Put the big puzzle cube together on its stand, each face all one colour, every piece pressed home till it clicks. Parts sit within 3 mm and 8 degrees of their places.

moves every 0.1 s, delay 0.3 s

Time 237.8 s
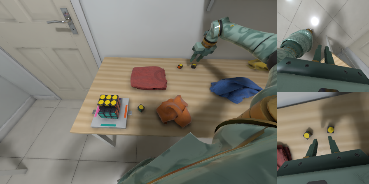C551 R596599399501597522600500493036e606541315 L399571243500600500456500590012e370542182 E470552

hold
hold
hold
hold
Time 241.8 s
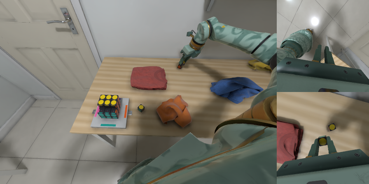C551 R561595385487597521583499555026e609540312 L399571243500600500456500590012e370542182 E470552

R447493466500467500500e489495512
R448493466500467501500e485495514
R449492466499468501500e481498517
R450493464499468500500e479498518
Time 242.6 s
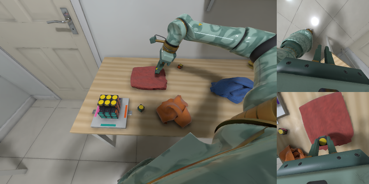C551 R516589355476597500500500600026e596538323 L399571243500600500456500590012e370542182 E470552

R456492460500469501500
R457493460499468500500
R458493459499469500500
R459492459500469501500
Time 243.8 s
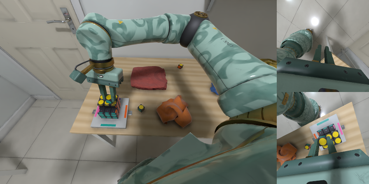C551 R463581298498597476401501512026e534530335 L399571243500600500456500590012e370541182 E470552

hold
hold
R500499500
hold
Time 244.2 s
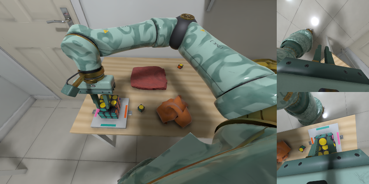C551 R460584295500597475400501501026e529531334 L399571243500600500456500590012e370541182 E470552

hold
hold
R500504501500500501500
R500509501
R500514502
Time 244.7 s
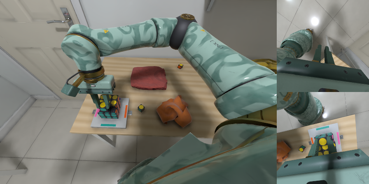C551 R460584295500597475400501502026e529531334 L399571243500600500456500590012e370541182 E470552

R500516502501501500500
R500512502
R501508501
R501507500
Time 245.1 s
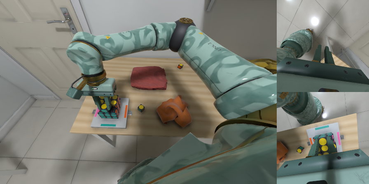C551 R460590296500597476400500502026e529535334 L399571243500600500456500590012e370541182 E470552

R500508500
R500511500
R500515500500500500500
R500516500
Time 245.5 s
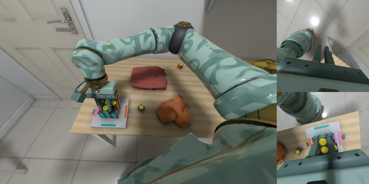C551 R460593297499597476400500502026e529536335 L399571243500600500456500590012e370542182 E470552

hold
R500517500
R500516500
R500511500
R500506500
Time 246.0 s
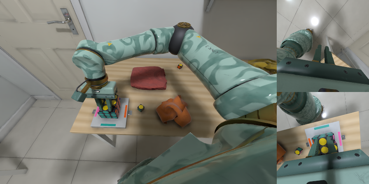C551 R460593297499597476400500502026e529537335 L399571244500600500456500590012e370542183 E470552

R500505500
hold
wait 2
R500505500500500500510
hold
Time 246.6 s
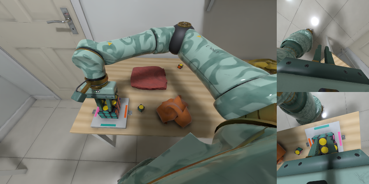C551 R460593297499597476400500502026e530536335 L399571243500600500456500590012e370542182 E470552

hold
hold
R500497499
R500491500
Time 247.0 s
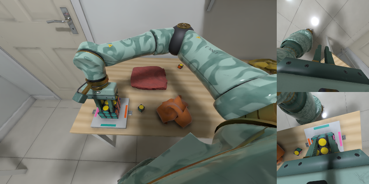C551 R460594296499597476400500502036e530537334 L399571243500600500456500590012e370541182 E470552

R500482500
R500469500
R501462500
R501474499
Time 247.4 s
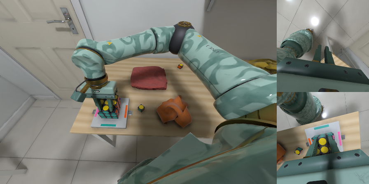C551 R460588297499597476400500502036e530535334 L399571243500600500456500590012e370541182 E470552

R500490499
hold
hold
hold
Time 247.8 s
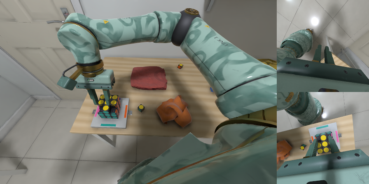C551 R460579297499597476400500502036e530528334 L399571243500600500456500590012e370541182 E470552

R513502511500508500500
R527504523500516500500
R536505531500521500500
R540507534501525500500
R541507536500526500500
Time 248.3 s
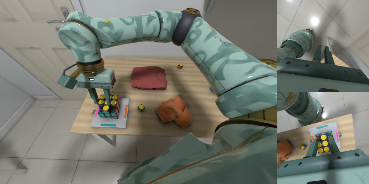C551 R464580300497597476401500511036e539529336 L399571243500600500456500590012e371541182 E470552

R542507536500526500500
R542507537500526499500
R542507537500526499500
R542507537500526499500
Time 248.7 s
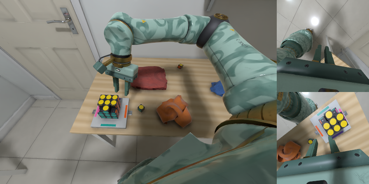C551 R481583316488597478412499547036e564533336 L399571243500600500456500590012e370541182 E470552

R542507537500526499500
R542506538501526500500
R541506538501526500500
R542507538500526499500
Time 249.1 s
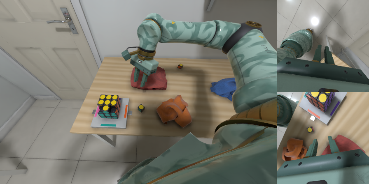C551 R499586333481597484437500578036e585536330 L399571243500600500456500590012e370541182 E470552

R543507538500526499500
R542506538501526500500
R542506538501526500500
R543507538500526499500
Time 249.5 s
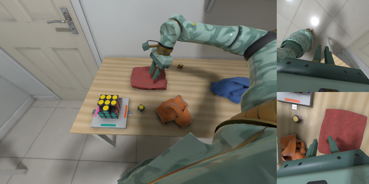C551 R518589350477597493473500596036e599538321 L399571243500600500456500590012e370541182 E470552

R543507538500526499500
R542506538501526500500
R543506539501526500500
R543507538500526500500
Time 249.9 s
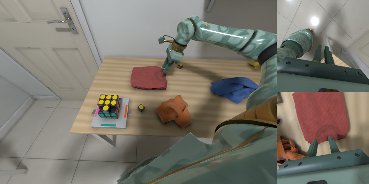C551 R537592368476597503513501599036e605539316 L399571243500600500456500590012e370541182 E470552

R543507539500526500500e497498503
R543507538501526500500
R541507537501525499500
R531511528500520499500
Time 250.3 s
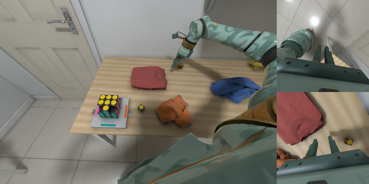C551 R556596385479597512551501586036e605540316 L399571243500600500456500590012e370542182 E470552

R518512517501514500500
R507507508501507500500
hold
hold
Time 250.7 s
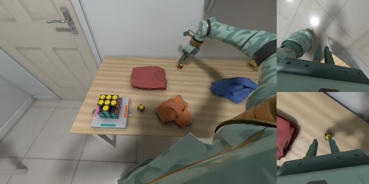C551 R572600399484597518577501564036e601541319 L399571243500600500456500590012e370541182 E470552

hold
R500499500
hold
hold
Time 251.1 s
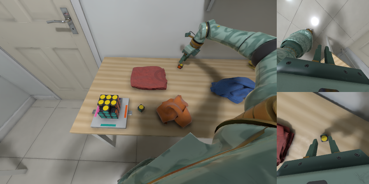C551 R573601400485597519579500561036e601541319 L399571243500600500456500590012e370541182 E470552

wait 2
R501509500
R502517501
R502519501
R500515500
R500509499
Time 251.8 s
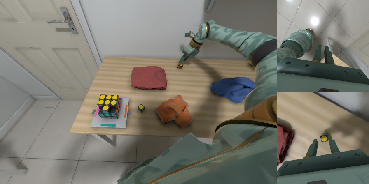C551 R573604400485597519579500561036e600542320 L399571243500600500456500590012e370541182 E470552

R501504499
R501502499
hold
hold
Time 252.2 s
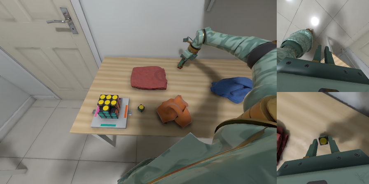C551 R573610401485597519579500561036e600544320 L399571243500600500456500590012e370541182 E470552

R500499500
R500499500500500500464
hold
hold
hold
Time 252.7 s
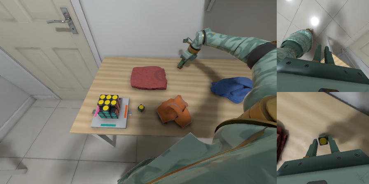C551 R574610400485597519579500561034e600544320 L399571243500600500456500590012e370541182 E470552

R500497499
R498482497500499500500
R493468492500496500500
R479468479500486500500
R466475468500477500500
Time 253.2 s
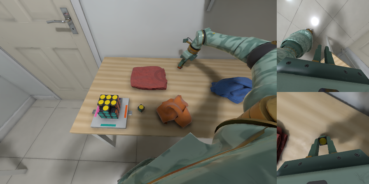C551 R573609400485597519579500562026e601543319 L399571243500600500456500590012e370541182 E470552

R458483461500473500500
R456489458499472500500
R457491458499472500500
R456492457499471500500
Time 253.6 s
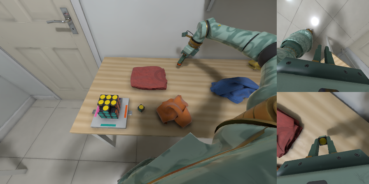C551 R562596390481597516561499579026e606540315 L399571243500600500456500590012e370541182 E470552

R456492457499472501500
R455491457499472501500e493495507
R456492457499471500500
R457492457500472500500
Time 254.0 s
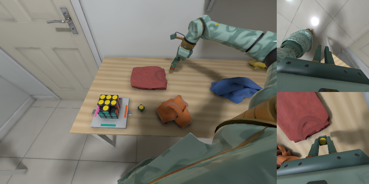C551 R544592371477597506523499597026e606539314 L399571243500600500456500590012e370541182 E470552

R456492457499472501500
R457491458499472501500
R458491458499472500500
R458491458499472500500
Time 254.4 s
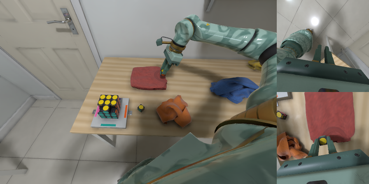C551 R524589353477597496481499598026e600538320 L399572244500600500456500590012e370542182 E470552

R458492458500472500500e463492522
R459492459500472500500e458491521
R458491459499472501500e455491519
R459491459499473501500e450491516
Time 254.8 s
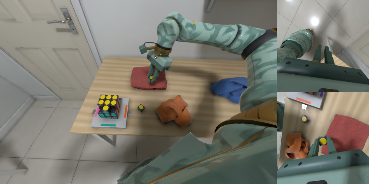C551 R506585334481597486442500581026e586536329 L399571243500600500456500590012e370542182 E470552

R459491458499472500500e444493514
R458491460499472500500e442493510
R458493460499472501500
R461496462500474501500
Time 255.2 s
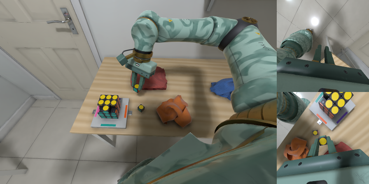C551 R488581315489597480413500550026e564532336 L399571243500600500456500590012e370542182 E470552

R472504471500479501500
R484511484499486500500
R493509494499493500500
R498503498500498501500
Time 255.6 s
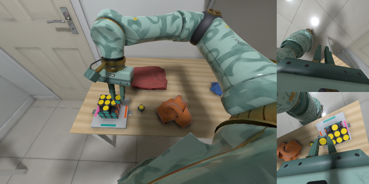C551 R470580297499597476400501508026e540529336 L399571243500600500456500590012e370541182 E470552

hold
hold
hold
R500505501501501499500
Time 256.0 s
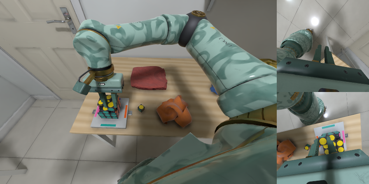C551 R468582295500597476400500501026e537530336 L399571243500600500456500590012e370541182 E470552

R500510501502501498500
R499511501
R498509502
R499507502
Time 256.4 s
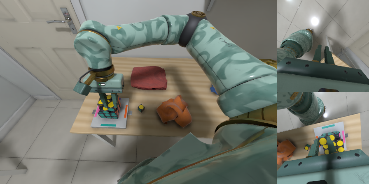C551 R468584295501597477400501502026e536531336 L399571243500600500456500590012e370541182 E470552

R500506501
R500503500
hold
hold
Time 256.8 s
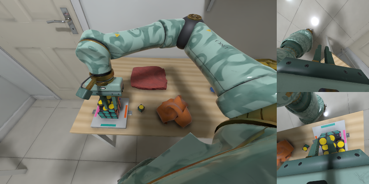C551 R467588296501597477400502502026e535532336 L399571243500600500456500590012e370541182 E470552

R500500500500501500510
hold
R500499500500500500500
hold
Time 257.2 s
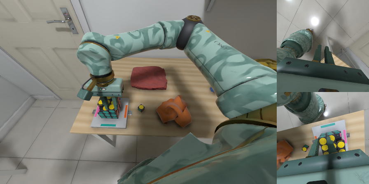C551 R467588296501597477400502502029e535533336 L399571243500600500456500590012e370541182 E470552

R501499499
R502497499
R505495500502500500500
R513496500513499501500
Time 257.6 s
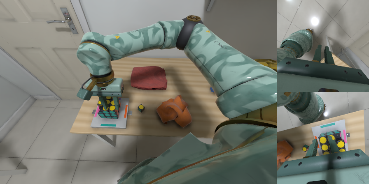C551 R467588296501597477400502503036e535533336 L399571243500600500456500590012e370541182 E470552

R519499499522499501500
R513500499516500501500
R504503500506500500500
R500506501
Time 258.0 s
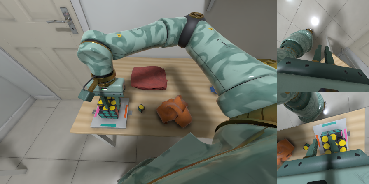C551 R471587296500600490400501502036e536527335 L399571243500600500456500590012e370541182 E470552

R500509500
R500511500
R500513500
R500515500
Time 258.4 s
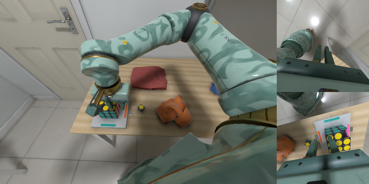C551 R473589297500600500400500502036e535526335 L399571243500600500456500590012e370541182 E470552

R500516500
hold
R500514500
R501502500
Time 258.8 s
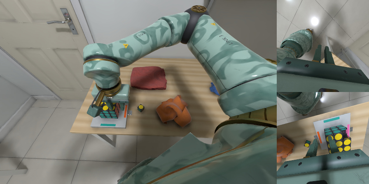C551 R472590297498600501400498502035e535527336 L399571244500600500456500590012e370542183 E470552

R501487499
R501474499
R502470499
R501480499
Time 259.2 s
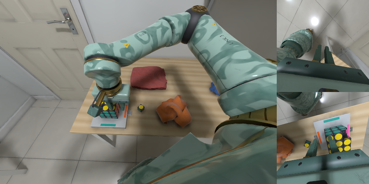C551 R473587296499600500400499502036e536525334 L399571243500600500456500590012e371541182 E470552

R500492500
R500498500
hold
hold
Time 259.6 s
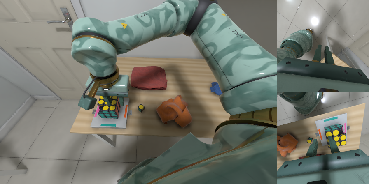C551 R473579296500600500400500502036e536520334 L399571243500600500456500590012e370541182 E470552

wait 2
R512508505500508500500
R524518511500518500500
R533524515500524500500
R537527517500527500500
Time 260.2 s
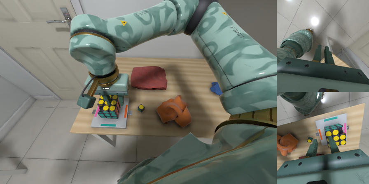C551 R475580298500600500400500507036e539521335 L399571243500600500456500590012e371541182 E470552

R537529517500528500500
R535529515500528500500
R525525511500522500500
R514519506500514500500
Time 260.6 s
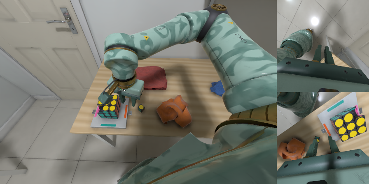C551 R490592305500600500411500546036e556530337 L399571243500600500456500590012e370541182 E470552

R506510503500507499500
R502503501
hold
hold
